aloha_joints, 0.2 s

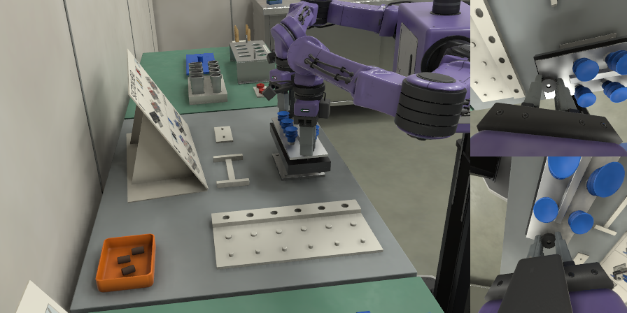R joints 99 21 87 104 -48 -107 -17, 423 5 108, 0 0 -100, 73 68 0, 27. L joints 107 69 79 132 63 109 18, 377 220 107, 0 0 -100, -18 -98 0, 28. Torso joints 724. Base. Camera 404 1249 595, 12 -89 -44, -99 -11 -5
[1.867, 1.198, 1.383, 2.309, 1.097, 1.901, 0.314, 0.30, 1.720, 0.369, 1.526, 1.808, -0.837, -1.873, -0.289, 0.29, 0.724, 0.000, 0.000, 0.000]

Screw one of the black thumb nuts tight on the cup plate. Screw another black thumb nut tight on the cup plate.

[1.923, 1.193, 1.328, 2.310, 1.123, 1.876, -0.333, 0.19, 1.844, 0.358, 1.406, 1.806, -0.804, -1.739, 0.283, 0.18, 0.724, 0.000, 0.000, 0.000]
